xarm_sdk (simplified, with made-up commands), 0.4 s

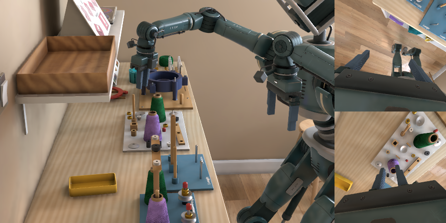R 557 -332 226, 9 -10 -99, -76 -65 0, 28. L 307 286 301, 0 0 -100, 0 -100 0, 110. Base. Camera 962 1451 830, -25 -90 -36, -96 27 0
right.set_servo_cartesian([557.4, -332.2, 226.4, -179.9, -7.8, -49.5])
right.set_gripper_position(216)
left.set_servo_cartesian([306.8, 286.1, 300.9, 180.0, 0.0, 0.0])
left.set_gripper_position(850)
base.move(0.0, 0.0, 0.0)

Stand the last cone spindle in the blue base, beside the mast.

right.set_servo_cartesian([561.6, -430.8, 195.1, -180.0, -8.0, -49.3])
left.set_servo_cartesian([306.7, 286.1, 300.9, 180.0, 0.0, 0.0])
base.move(-0.1, 0.3, 0.0)
